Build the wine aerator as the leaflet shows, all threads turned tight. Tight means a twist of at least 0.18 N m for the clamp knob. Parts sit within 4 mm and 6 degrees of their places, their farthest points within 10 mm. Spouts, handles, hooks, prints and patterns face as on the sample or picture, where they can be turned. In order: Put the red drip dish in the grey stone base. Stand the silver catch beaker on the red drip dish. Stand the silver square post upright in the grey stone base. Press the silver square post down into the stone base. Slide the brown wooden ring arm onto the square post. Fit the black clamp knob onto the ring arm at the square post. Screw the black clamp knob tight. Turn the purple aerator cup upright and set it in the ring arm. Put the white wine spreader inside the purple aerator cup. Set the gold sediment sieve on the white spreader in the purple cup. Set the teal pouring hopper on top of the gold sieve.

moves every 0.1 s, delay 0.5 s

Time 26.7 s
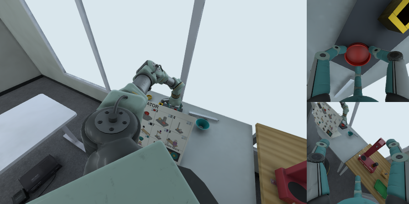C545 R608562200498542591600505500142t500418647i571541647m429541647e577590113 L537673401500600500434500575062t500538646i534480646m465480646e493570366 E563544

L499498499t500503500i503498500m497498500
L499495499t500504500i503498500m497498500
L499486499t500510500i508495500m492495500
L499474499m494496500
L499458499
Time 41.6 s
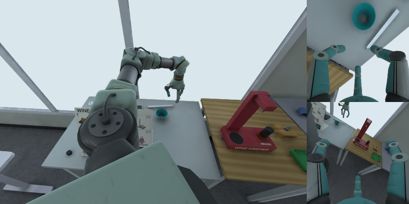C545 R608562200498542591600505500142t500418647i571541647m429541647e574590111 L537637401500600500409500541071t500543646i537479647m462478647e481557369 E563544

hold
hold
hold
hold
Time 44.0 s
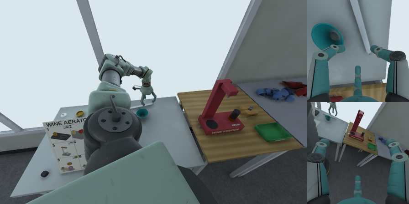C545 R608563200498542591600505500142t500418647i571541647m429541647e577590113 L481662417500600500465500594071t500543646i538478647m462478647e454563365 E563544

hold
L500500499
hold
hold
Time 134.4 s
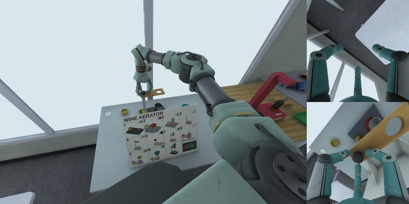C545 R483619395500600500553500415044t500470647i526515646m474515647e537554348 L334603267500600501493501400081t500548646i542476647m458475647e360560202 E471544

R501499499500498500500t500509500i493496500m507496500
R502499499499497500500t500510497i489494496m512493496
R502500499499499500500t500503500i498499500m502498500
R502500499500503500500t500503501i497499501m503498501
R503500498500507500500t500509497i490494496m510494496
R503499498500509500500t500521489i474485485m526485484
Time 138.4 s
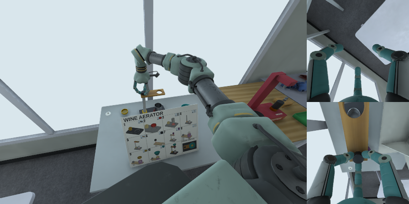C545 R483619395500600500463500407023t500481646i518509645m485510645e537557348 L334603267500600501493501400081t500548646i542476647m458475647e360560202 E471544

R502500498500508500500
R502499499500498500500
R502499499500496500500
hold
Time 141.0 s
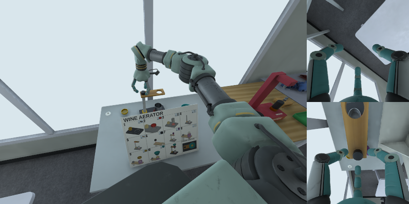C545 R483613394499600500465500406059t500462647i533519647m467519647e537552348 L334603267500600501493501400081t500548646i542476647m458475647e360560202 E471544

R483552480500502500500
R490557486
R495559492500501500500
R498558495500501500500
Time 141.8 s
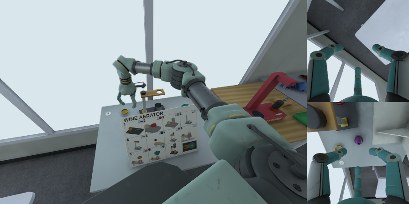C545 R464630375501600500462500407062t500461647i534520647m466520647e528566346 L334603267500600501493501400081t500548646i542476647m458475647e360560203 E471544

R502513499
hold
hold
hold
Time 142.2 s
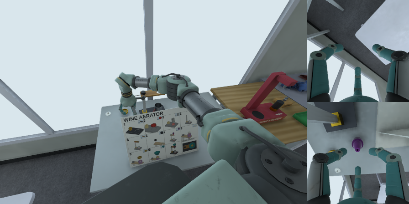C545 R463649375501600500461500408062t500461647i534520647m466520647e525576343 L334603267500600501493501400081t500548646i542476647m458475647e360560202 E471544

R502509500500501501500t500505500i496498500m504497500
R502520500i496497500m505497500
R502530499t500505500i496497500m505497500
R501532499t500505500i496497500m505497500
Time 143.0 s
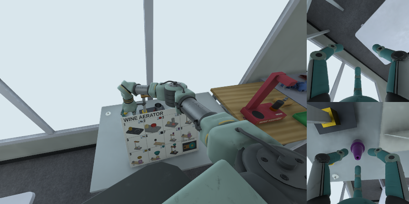C545 R463660375500600500460500408053t500466647i530517647m471517647e523582341 L334603267500600501493501400081t500548646i542476647m458475647e360560203 E471544

Rt500505500i496497500m505497500
Rt500505500i496497500m505497500
Rt500501500i500499500m503498500
Rt500506497i493496497m508495496
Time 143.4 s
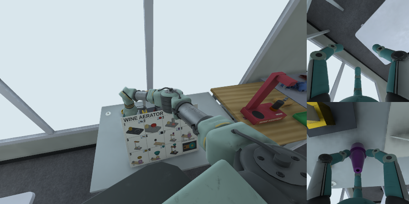C545 R464669375500600500460500408040t500472647i525515647m476514647e521587339 L334603267500600501493501400081t500548646i542476647m458475647e360560203 E471544

Rt500512494i485492493m515491492
Rt500517493i480489490m519489489
Rt500513495i483491492m516491492
hold
Rm516490491
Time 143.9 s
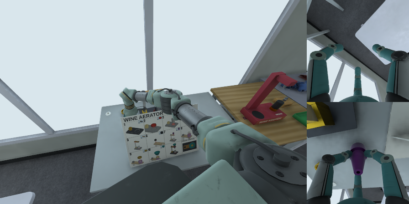C545 R463669375500600500461500408034t500475647i523513647m480512648e520587339 L334603267500600501493501400081t500548646i542476647m458475647e360560203 E471544

Rt500513494i483490492
hold
Rt500514494m517490491
Ri483489491m518490490
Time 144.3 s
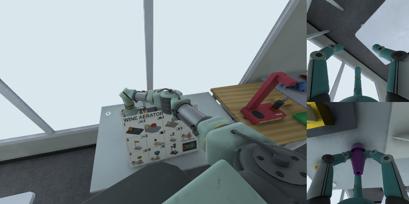C545 R464670375500600500461500408031t500477646i522513646m481511646e520587338 L334603267500600501493501400081t500548646i542476647m458475647e360560203 E471544

Ri482489491
Rt500515494m519490490
hold
hold
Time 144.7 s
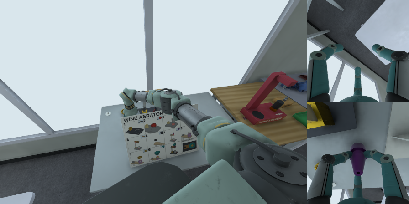C545 R464670375500600500460500408031t500477646i521513646m481511646e520587338 L334603267500600501493501400081t500548646i542476647m458475647e360560203 E471544

R502486499 L514498501501502499500t500502500i502499500m499499500
R502473499500500501500 L526498503501504498500
R502456499499500503500 L537497505503510496500
R502446498498500505500 L539497505505515494500m499500500
R500439497495500509500 L537497505507518492500
R498438494493500512500e524479510 L532498504508519492500
R496442491491500515500 L527499504508520492500
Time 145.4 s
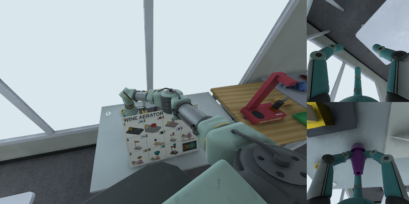C545 R464666375500600500461500408031t500477646i521513646m481511646e522585340 L338603268501600502491502400083t500550646i543475647m457475647e360561202 E471544

R494447488490500517500 L525499503509520492500
R491451485490500518500 L525499503509520493500
R488455482489500519500 L524498503510520493500
R484459478489500519500 L525498503511520494500
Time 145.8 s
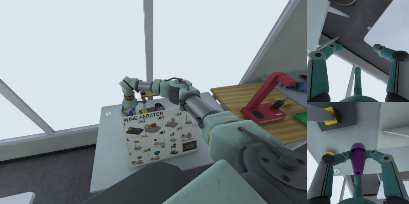C545 R463646374490599495461492408031t500477646i521513646m481511646e531576345 L350603270510599508472511405084t500550646i544475647m457475647e360563199 E471544

R481463475489500519500 L524498503512519494500
R477467471490500519500 L525498503512519494500
R476472468490500519500 L524498503512519494500
R477474465490500519500 L524499503513519495500
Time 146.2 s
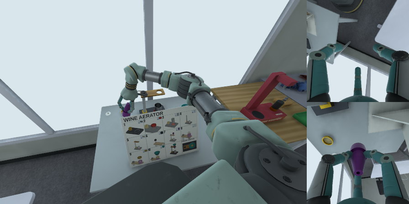C545 R459628369469594484465473410031t500477646i521513646m481511646e540573346 L359603272522596515451524416085t500550646i544475647m457475647e361565196 E471544

R479476463489500519500 L524499503514518495500
R482476461489500519500 L525499503515518496500
R486476459489500519500 L525498503515517496500
R491476458490500519500 L525498503515517496500
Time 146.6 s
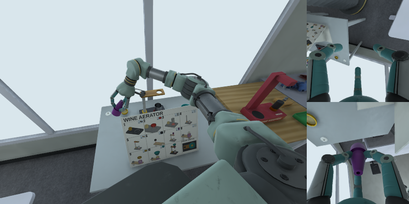C545 R450616359449581472473454415031t500477646i521513646m481511646e544577346 L368603273534592522435539435085t500550646i544475647m457475647e361567193 E471544

R496476457490499519500 L525499503515517496500
R501476456490499519500 L525499503516516497500
R505476455489500519500 L524499503517516497500
R510477455489500518500 L524499503517515498500
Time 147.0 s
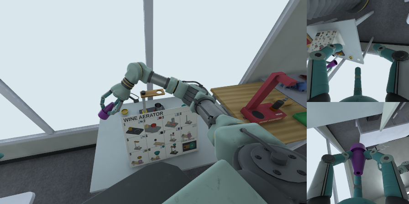C545 R442607345432563463486439422031t500477646i521513646m481511646e546587343 L376603275544585529425553459085t500550646i544475647m457475647e362570190 E471544

R513478455489500519500 L524499503518515498500
R516480454490499519500 L525499503518514498500
R516484452490500518500e513542465 L525499503519514498500
R515493449491499516500 L525499503519513498500
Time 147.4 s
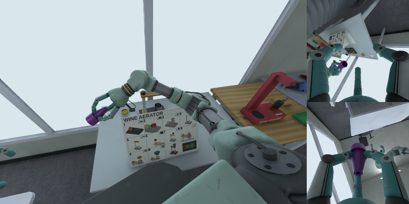C545 R441598329420541456501428431031t500477646i521513646m481511646e551599337 L385602276554577535422561487085t500550646i544475647m457475647e363572188 E471544

R512505449492500514500 L525499503519513499500
R506520459495500510500 L525499503520512499500
R500529473497500506500 L525499504520512499500
R496530486 L525499504520511500500
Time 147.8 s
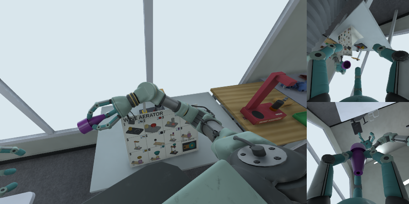C545 R445590311413513452520422441031t500477646i521513646m481511646e557612327 L394602278564565541424563518085t500550646i544475647m457475647e364575185 E471544

R496525494499499501500 L526499504520510500500
R498515498 L529499504521509500500
L533499505521509500500
L538499506518507500500
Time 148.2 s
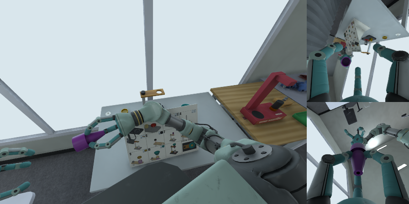C545 R447595298412501452529421446031t500477646i521513646m481511646e561625313 L402602280570555545429557541085t500550646i544475647m457475647e365579184 E471544

L539498508514505500500
L535498509508503500500
L527499509
L516499506
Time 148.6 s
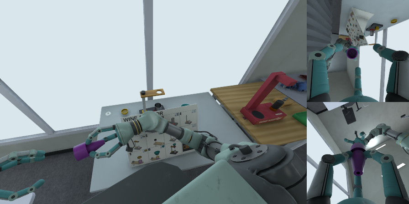C545 R446602297413499451530421447031t500477646i521513646m481511646e561628309 L414602282577542549436541565085t500550646i544475647m457475647e368586183 E471544

hold
hold
hold
L509499503t500496500i496502500m504502500
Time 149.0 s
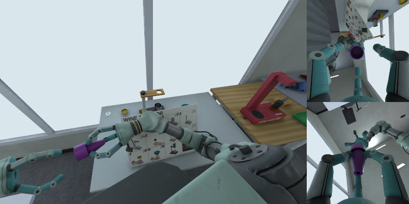C545 R446602297413500451530421447031t500477646i521513646m481511646e561628309 L424601285578537550439535571085t500550646i544475647m457475647e369592187 E471544

L516499507t500495500i496503500
L523499511t500495500i496503500m504502500e504515520
L525499511t500495500i496503500m504503500
L523499510t500495500i496502500m504503500
L518498507t500495500i495502500m504503500
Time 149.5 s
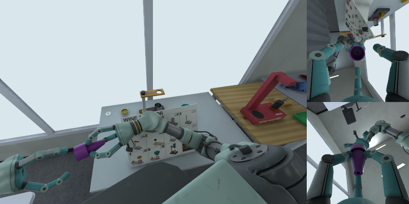C545 R446602297413500451530421447031t500477646i521513646m481511646e561628309 L426602286578537550439535571084t500550646i544475647m457475647e370593188 E471544

L511498504t500495500i495502500m505502500
Lt500495500i496502500m505502500
Ri482488491 Lt500495500i496503500m505502500
Lt500495500i496503500m505503500
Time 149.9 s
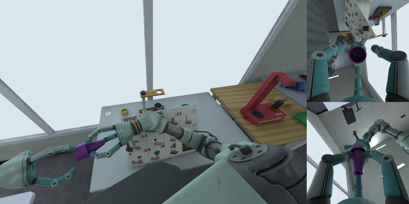C545 R446602297413500451530421447031t500477646i521513646m481511646e561628309 L433602289579537549439535571073t500544646i539478647m461478647e371598195 E471544

Lt500495500i496503500m505503500
Lt500495500i495502500m505503500
Lt500501500i495502500m504503500
Lt500499500i499501500m501501500
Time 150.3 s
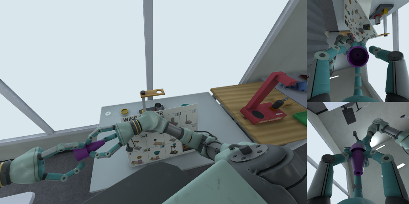C545 R446602297413500451530421447031t500477646i521512646m481511646e561628309 L436601291579537550439535571061t500538646i534480647m467481647e371599197 E471544

Lt500493498i492505497m508505497
Lt500486496i485508494m516509494
Lt500483494i480511492m520512491
Li481511492
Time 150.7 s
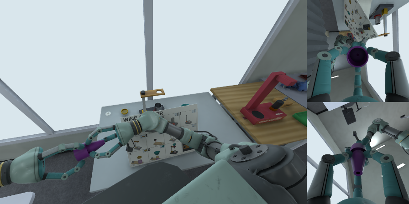C545 R446602297413500451530421447031t500477646i522512646m481511646e561628309 L436601291579537550439535571051t500534647i529483647m471483647e371599197 E471544

Lm519511492
hold
hold
L501500499
hold
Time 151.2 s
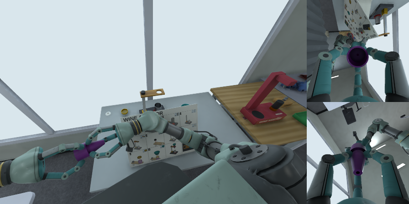C545 R446602297413499451530421447031t500477646i522512646m481511646e561628309 L436601291579537550439535571047t500531646i528484646m473484646e371599197 E471544

Rm518490491
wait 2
R501498499t500508497i490494496m509495496 L491498496500500502500i482512492
Rt500501500i499500500m501500500 L479496492500500504500
Rt500499500i501501500m499501500 L466494488500500510500
Rt500498500i502502500m498501500 L458492486501500515500
R504499500t500497499i504502500m496502500 L461492486501500519500
R504498501t500493499i507504500m491505500 L466492488501501521500
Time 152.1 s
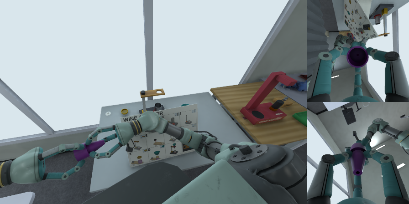C545 R446602297413500451530421447031t500477646i522512646m481511646e561628309 L436602291579537550439535571047t500531646i528484646m473484646e371599197 E471544

R509492503t500489499i510506500m488507500 L471493490500502522500
R514484506t500491500i508505500 L473493491500502522500
R522473511 L473493491499503522500i483513493
R529466515 L473493490499503522500
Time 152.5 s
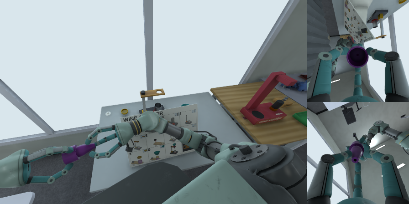C545 R446602297413500451530421447035t500473647i523513646m480512647e561628309 L424600287574546550435527571047t500531646i528484646m473484646e367588190 E471544

R533461517 L473493490498504522500
R532459516 L474494490498504522500
R526459513 L474494491498505521500
R519463509 L474494490497505521500
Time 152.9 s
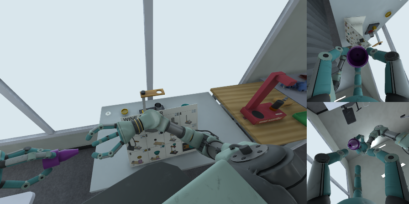C545 R449599298413500451530421447057t500463646i532518646m469518647e564626312 L413599284560564549432508573047t500531646i528484646m473484646e364578188 E471544

R511470505 L473494490496505521500
R505477501 L473494490496506521500
R502486499 L473494491495506521500
L473494491494506521500
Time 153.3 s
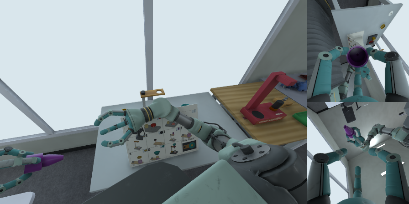C545 R459585304413500451530421447060t500462646i533519646m467519647e571618318 L402598280542579544436492576047t500531646i528484646m473484646e362571188 E471544

L474494491494506520500
L474494491493507520500
L473495490492507520500
L473495491492507520500
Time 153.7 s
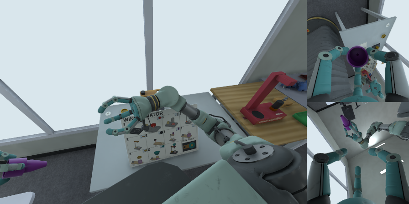C545 R463575306413500451530421447060t500462646i533519646m467519647e572614322 L391596277523589538445480581047t500531646i528484646m473484646e361566190 E471544

L473495491491507519500
L473495491491507518500
L472494490490507518500
L470494489490506518500
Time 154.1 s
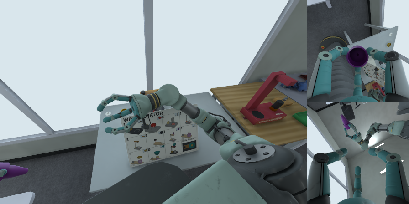C545 R463575306413500451530421447060t500462646i533519646m467519647e572614322 L379595273500596529460474588047t500531646i528484646m473484646e360561192 E471544

L467494489491505515500
L467495488493504511500
L471495489496503507500
L477496491
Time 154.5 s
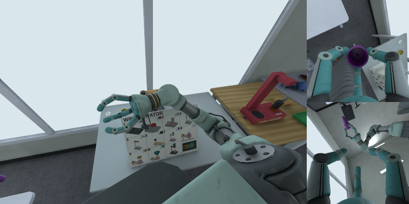C545 R463575306413500451530421447060t500462646i533519646m467519647e572614322 L369594270482596520472476593047t500531646i528484646m473484646e360557194 E471544

L487496495499500502500
hold
L501498500500500501500
hold
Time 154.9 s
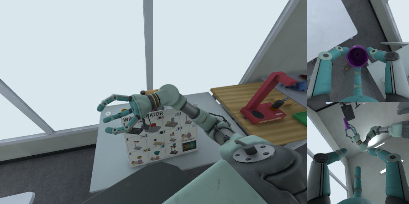C545 R463575306413500451530421447060t500462646i533519646m467519647e571614322 L357592266467594512481482596047t500531646i528484646m473484646e360554192 E471544

hold
L501498499
B500500496
B500500489
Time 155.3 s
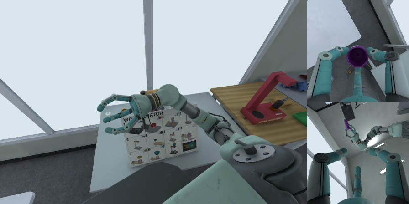C545 R463575306413500451530421447060t500462646i533519646m467519647e572614322 L352592264465593511482482597047t500531646i528484646m473484646e360553191 E471544

B500500480
B500500472
B500500465
B500500457
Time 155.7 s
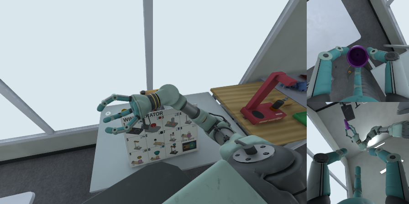C545 R463575306413500451530421447060t500462646i533519646m467519647e572614322 L352592264465593511483482597047t500531646i528484646m473484646e360554191 E471544

B500499450
B500499443
B500500438
B500500432
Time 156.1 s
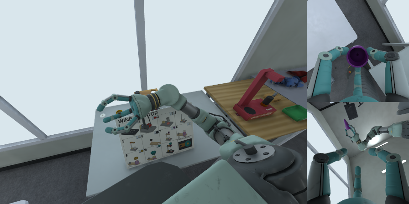C545 R463575306413500451530421447060t500462646i533519646m467519647e572614322 L352592264465593511483482597047t500531646i528484646m473484646e360554191 E471544

B500500427
B500499423
B500499420
Lm518512492 B500499418
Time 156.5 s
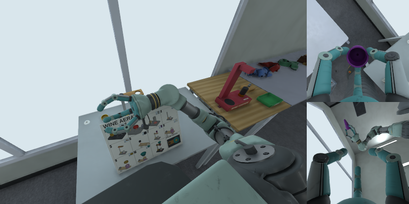C545 R463575306413500451530421447060t500462646i533519646m467519647e572614322 L352592264465593511483482597047t500531646i528484646m473484646e360554191 E471544

B500500416
B500500415
B500500415
B500499416
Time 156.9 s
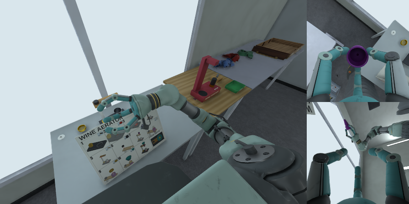C545 R463575306413500451530421447060t500462646i533519646m467519647e572614322 L352592264465593511483482597047t500531646i528484646m473484646e361554191 E471544

B500499417
B500499419
B500500422
B500500426
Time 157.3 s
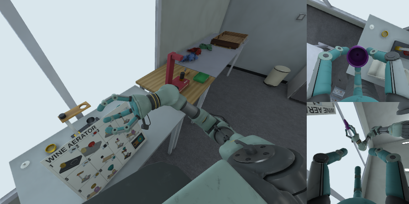C545 R463575306413500451530421447060t500462646i533519646m467519647e572614322 L352592264465593511483482597047t500531646i528484646m473484646e360554191 E471544

B500500431
Li483514493 B500499436
B500499442
B500500449
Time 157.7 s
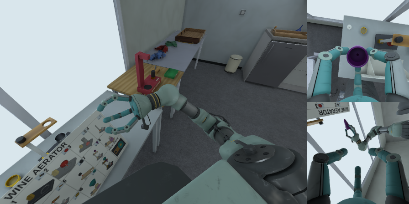C545 R463575306413500451530421447060t500462646i533519646m467519647e571614321 L352592264465593511483482597047t500531646i528484646m473484646e360554190 E471544

B500500456
B500500462
B500500470
B500500478
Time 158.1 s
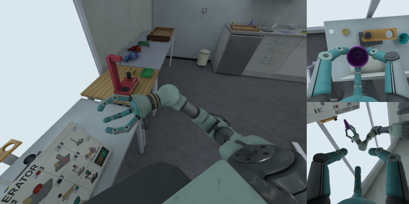C545 R463575306413500451530421447060t500462646i533519646m467519647e572614322 L352592264465593511483482597047t500532646i528485646m473485646e360554191 E471544

B500500487
B500500494
hold
hold
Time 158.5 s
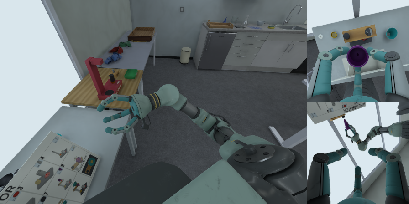C545 R463575306413500451530421447060t500462646i533519646m467519647e571614322 L352592264465593511483482597047t500532646i528485646m473485646e360554191 E471544

E501500
E514500
E538499
E569497
